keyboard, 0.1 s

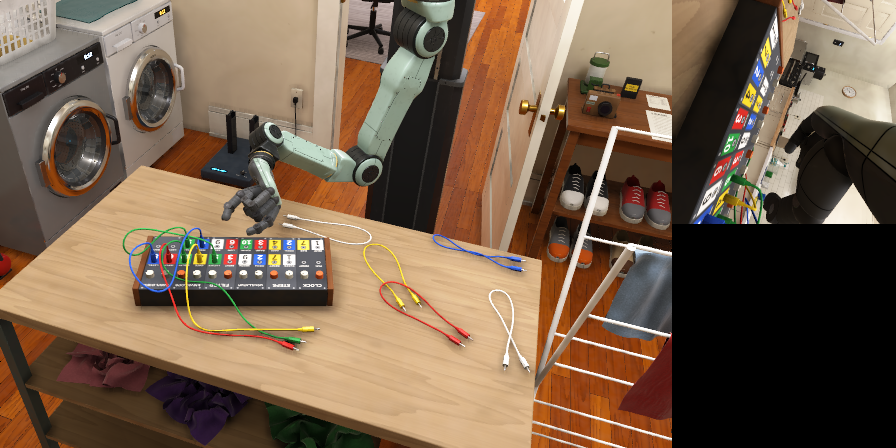R -176 859 1118, -61 36 -71, 75 -5 -66, 42, tips 19 14 144, 19 99 145, 7 52 89, -13 48 80. Base. Camera 993, 4 60 80, 100 -6 0

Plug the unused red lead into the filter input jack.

> d24 r3 s8 i2 e1 l4 x1
